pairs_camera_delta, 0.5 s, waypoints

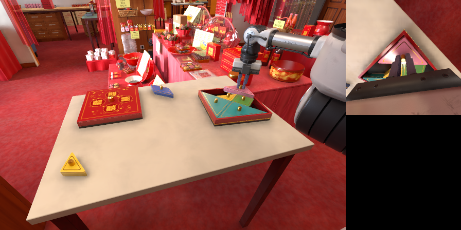R 322 -138 797, 1 80 61, 94 21 -29, 14. Base. Camera 441, -1 -79 -61

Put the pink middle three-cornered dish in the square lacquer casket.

position x=+0 y=+11 z=+10 rotation rx=+0.1 ry=+0.1 rz=+0.1 grip=-14 | base forward=-1 left=+0 turn_left=+0.0
